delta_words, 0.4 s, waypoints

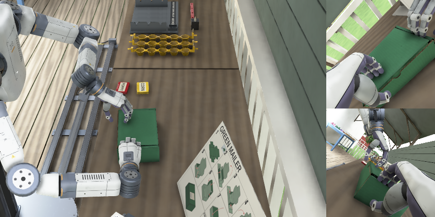R -150 1071 1170, -4 72 69, -6 -69 72, 46, tips 15 16 124, 21 77 125, 4 77 125, -13 78 121, -28 80 109. L -191 1042 1347, 10 100 1, -98 9 15, 44, tips 15 -17 124, 21 -76 125, 4 -77 125, -13 -78 121, -28 -80 109. Base. Camera 1135, -1 59 81, 100 1 0

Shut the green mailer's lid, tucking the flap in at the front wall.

R left 1 down 12 tipnear 2 tipleft 1 close 15t500499500i500490499m500490499r500500500l500499500 L right 1 down 15 near 1 tipnear 1 tipleft 5t500500500i500502500m500500500l500500500 B500500500
